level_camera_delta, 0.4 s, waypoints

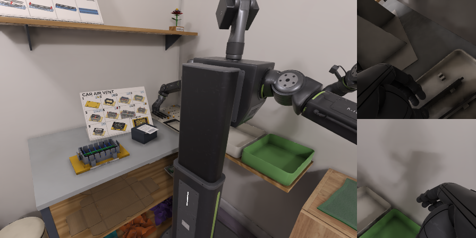R 599 219 744, -44 85 28, 56 2 83, 81, tips 13 -10 103, 18 89 104, 3 90 105, -11 90 102, -24 88 86. L -159 543 1378, 6 99 14, 76 -14 64, 11, tips 12 -28 105, 20 -51 105, 5 -51 105, -8 -34 55, -18 -33 50. Base. Camera 578, 1 40 92, 100 -4 0

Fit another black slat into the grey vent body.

R500500500500500500500t500500500i500500500r500500500 L500517500500500500501t500500500i500500501m500499500l500500500 B500500500
